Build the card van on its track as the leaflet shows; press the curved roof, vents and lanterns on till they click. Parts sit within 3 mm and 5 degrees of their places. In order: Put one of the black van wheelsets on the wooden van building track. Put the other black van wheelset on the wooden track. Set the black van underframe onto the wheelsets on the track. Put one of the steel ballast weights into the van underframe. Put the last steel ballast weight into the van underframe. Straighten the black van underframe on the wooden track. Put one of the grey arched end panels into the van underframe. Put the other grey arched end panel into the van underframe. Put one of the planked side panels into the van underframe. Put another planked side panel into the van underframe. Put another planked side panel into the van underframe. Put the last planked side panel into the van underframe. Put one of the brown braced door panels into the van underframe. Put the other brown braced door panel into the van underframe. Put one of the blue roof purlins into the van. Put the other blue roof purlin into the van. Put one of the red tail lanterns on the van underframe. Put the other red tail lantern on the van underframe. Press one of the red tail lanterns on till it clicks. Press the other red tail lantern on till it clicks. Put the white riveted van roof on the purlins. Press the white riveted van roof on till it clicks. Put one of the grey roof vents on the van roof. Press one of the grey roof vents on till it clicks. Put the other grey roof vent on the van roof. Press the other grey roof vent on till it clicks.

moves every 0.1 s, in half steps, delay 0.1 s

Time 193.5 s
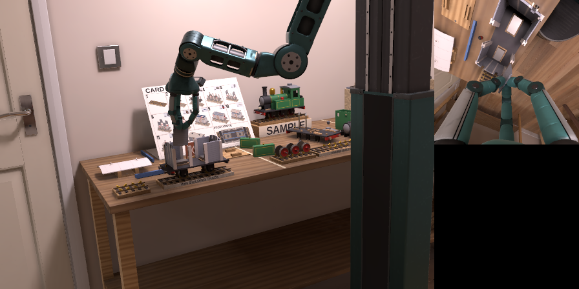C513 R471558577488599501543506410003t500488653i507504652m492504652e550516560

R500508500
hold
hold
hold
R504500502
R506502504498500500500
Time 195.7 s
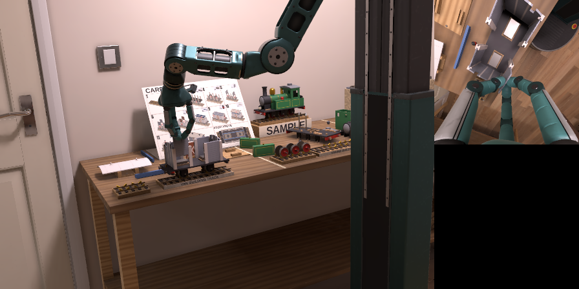C513 R470568577505600508544505410003t500488653i507504652m492504652e541512558

R500534500
R500528500
R500522500
hold
hold
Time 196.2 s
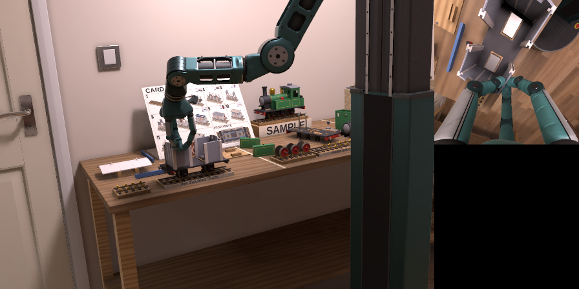C513 R470575577505600508544505410003t500488653i507504652m492504652e541512558

hold
R500500500
hold
Rt500502499i499499499m501499499
Rt500499500i501500500m499500500
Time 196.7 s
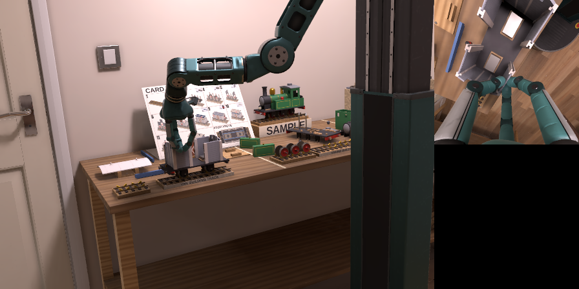C513 R470575577505600508544505410003t500488653i507504652m492504652e541512558

Rm499501500
Rt500498500i502501500m498501500
Rt500498500i502501500m497501500
Rt500496500i505503500m495503500
Rt500497499i506503500m495503500
